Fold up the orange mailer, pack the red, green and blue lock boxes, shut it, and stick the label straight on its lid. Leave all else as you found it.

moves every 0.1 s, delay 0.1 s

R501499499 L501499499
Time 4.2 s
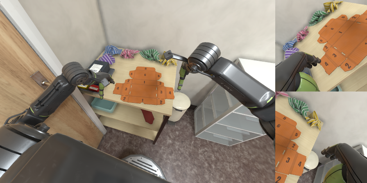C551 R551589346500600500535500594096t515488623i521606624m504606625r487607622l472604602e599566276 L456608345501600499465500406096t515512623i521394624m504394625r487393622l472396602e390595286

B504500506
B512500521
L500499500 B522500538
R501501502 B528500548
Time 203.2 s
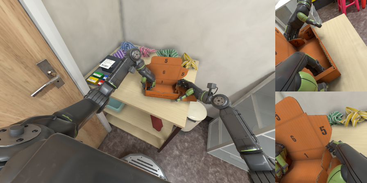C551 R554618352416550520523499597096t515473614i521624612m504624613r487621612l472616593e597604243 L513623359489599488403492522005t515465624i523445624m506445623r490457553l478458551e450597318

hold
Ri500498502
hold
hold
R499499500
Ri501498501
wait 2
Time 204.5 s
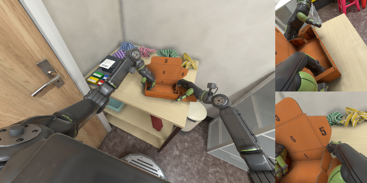C551 R555618353416550521523499597096t513473614i521621615m504622616r487621612l472617593e597604244 L513624359489599489403492522005t515466625i523446624m506446624r490457553l478458551e451597319

R499500501 L498515499i500502500m499501500
L498517499
L498517499i500501500
L498518499
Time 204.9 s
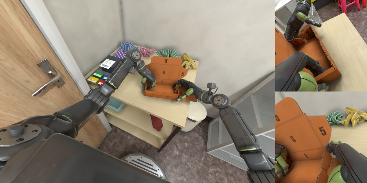C551 R555618353416550521523499597096t513473614i521621615m504622616r487621612l472617593e597604245 L513624360490599490403492522005t516467624i523446624m506446624r490457552l478458551e451597319

hold
Ri499498501 L497519498
hold
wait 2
Ri499498500 L498510499t500493499r500500502
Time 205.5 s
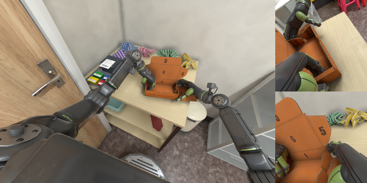C551 R555618353416550521523499597096t513473614i521621615m504622616r487621612l472617592e597604245 L514624360489599491403492522006t516467624i523446624m506446624r490458552l478458551e451597319

L499502499t499500500i500501500m500501500r500500501
L500501499t500502500i500498500m500498500
Lt500503500i500497500m500497500
Lm500497500
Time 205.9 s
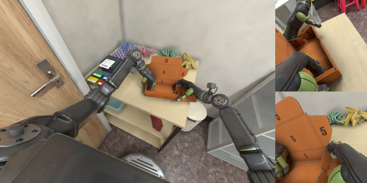C551 R554618353416550520523499597096t513473614i520620614m504622616r487621612l472617592e597604244 L514624359488599488403491522011t516471625i523445624m506445624r490457552l478458551e451597318

Ri500500501 Li500497500m500497500
Lt500499499i500498500m500497500r500501501l500500501
Ri501500500
R499499499i501500500 Lr500501502
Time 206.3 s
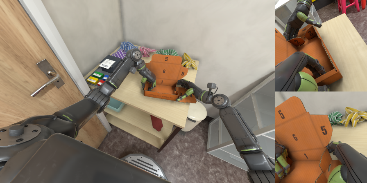C551 R555618353416550520523499597096t513473614i520621615m504622616r487621612l472617592e597604243 L513624359489598487403492522016t515472625i523442624m506441624r491458552l478458551e451597318

Lt501498499
Lt500496499i501497501m501498501r500502510l501503508
Lt500492498i500499500m501500500r499502513l501502507
Lt501487497i500503499m500503499r499501509l501501503
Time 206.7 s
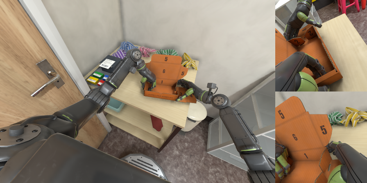C551 R554618353416550520523499597096t513473614i521621614m504622616r487621612l472617592e597604243 L514623359489599487403492522018t515472624i523440625m506439625r491460557l478461557e451596319

Lt501482495i499507498m499507497r499499503l501499498
R503499500t502505504m500489507r500490507l500489509 Lt502482495m500505498r500498499
R510498499t502512507m500488508r500489508l500488509 Lt501484495i499502499m500502499r500499499l501499498
R519496497t501511507m500488508r500488507l500489508 Lt501487496i500499500m500499501r500500499l501499498
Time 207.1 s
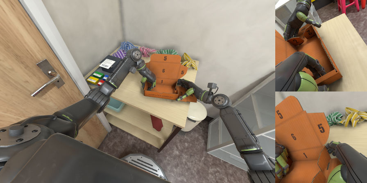C551 R557618353416550520523499597096t514478618i521621615m504614621r487614618l473609599e598604243 L513624359488599487403491522011t515470624i523445623m506444623r490457557l479460556e451596319

R525494495m500500499r500487504l499496502 Lt501489498i500498501m500498502l500500498
R526492493499500499500t501503502m500504497r500488502l499501500 L499502499t500490498m500498501r500501499l500500498
R522488492499500496500t500509503r500489501 Lt500492498l500500498
R515484490499500493500t500513503r500488500 Lt500496499i500499500m500499500l500499498
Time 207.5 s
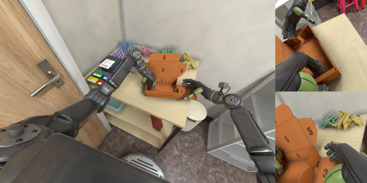C551 R567615350417552520523499597096t515487623i521621615m504614621r488599622l472607600e602600241 L513624359488598487403491522011t515468624i523442625m506441624r490457556l478459553e451596319

R508481488498500491500r500488500 Lt499498499m500499500r500501501
R503481487497499490500t500505500r500489500 Lt499500500i501498500m500498501r500501503l501500501
R500483489497499489500t500499500r500495500 Lr500501504l501501502
R496486493498499489500t500498500r500496500 Lt500498500i500501500r500501505l501501502
